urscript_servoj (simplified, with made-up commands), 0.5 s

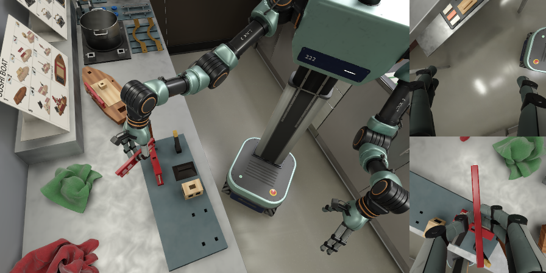R joints 54 22 58 13 -99 90, 677 -448 221, 22 -7 -97, -22 -98 2, 5, tips 0 -12 145, 12 10 147, -12 10 147. L joints 20 3 100 16 -104 10, 558 202 120, 25 -21 -94, -97 -11 -23, 126, tips 0 75 145, 12 -74 147, -12 -74 147. Torso joints 815. Base. Camera 948 -119 926, -52 -20 -83, -45 89 8
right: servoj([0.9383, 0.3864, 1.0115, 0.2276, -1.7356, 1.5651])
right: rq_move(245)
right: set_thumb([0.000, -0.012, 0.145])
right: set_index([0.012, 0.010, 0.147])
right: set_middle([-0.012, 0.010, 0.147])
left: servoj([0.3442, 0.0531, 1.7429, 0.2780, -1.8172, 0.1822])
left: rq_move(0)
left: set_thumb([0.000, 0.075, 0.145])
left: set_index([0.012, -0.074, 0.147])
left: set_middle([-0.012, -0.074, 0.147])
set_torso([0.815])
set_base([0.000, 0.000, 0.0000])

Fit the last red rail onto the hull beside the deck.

right: servoj([0.9080, 0.5338, 1.0203, 0.2416, -1.7500, 1.8559])
right: rq_move(255)
right: set_thumb([0.000, 0.015, 0.129])
right: set_index([0.012, -0.013, 0.135])
right: set_middle([-0.012, -0.013, 0.135])
left: servoj([0.3443, 0.0526, 1.7428, 0.2770, -1.8172, 0.1820])
set_base([0.000, 0.000, 0.0002])
